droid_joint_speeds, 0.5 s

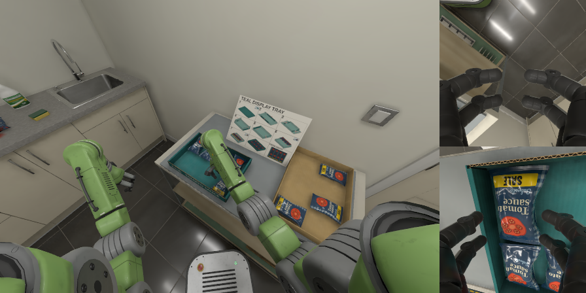R joints -23 0 62 42 100 162 79, 472 -62 80, -17 -20 -96, 64 72 -27, 74, tips 18 -45 147, 18 45 147, -18 45 146, -18 -46 147. L joints 29 -15 71 62 105 165 -14, 435 395 134, 0 0 -100, 0 100 0, 24, tips 19 20 131, 18 -20 131, -18 -20 131, -18 19 130. Torso joints 762. Base. Camera 111 -5 755, 64 -6 -76, -9 -100 0

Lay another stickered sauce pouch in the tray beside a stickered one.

[0.68, -0.39, 0.37, 0.16, 0.00, 0.08, -0.08, 0.42, 0.000, 0.000, 0.000, 0.000, 0.000, 0.000, 0.000, 0.000, 0.000, 0.000, 0.000, 0.000, 0.00, 0.01, -0.01, 0.00, 0.00, 0.00, 0.00, 0.81, 0.000, 0.000, 0.000, 0.000, 0.000, 0.000, 0.000, 0.000, 0.000, 0.000, 0.000, 0.000, 0.000, 0.000, 0.000, 0.000]
